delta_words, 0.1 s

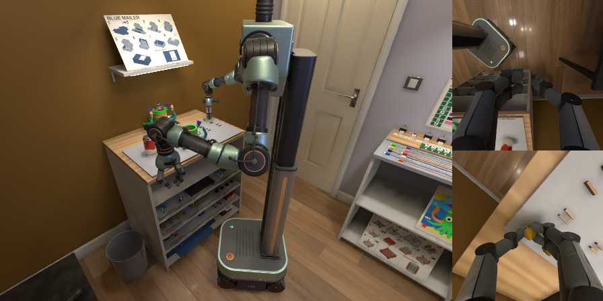R -122 723 1632, 0 100 0, 1 0 -100, 10, tips 0 -13 145, 12 14 146, -12 15 147. L -200 580 670, 4 100 2, -79 4 -62, 13, tips 0 16 145, 12 -15 147, -12 -15 147. Base. Camera 1625, 1 54 84, 100 -1 0

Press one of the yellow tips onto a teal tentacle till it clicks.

R up 7 near 1 close 10t500515494i500490496m500487495 L right 0 close 1t500500500i500500500m500501500 B500500500
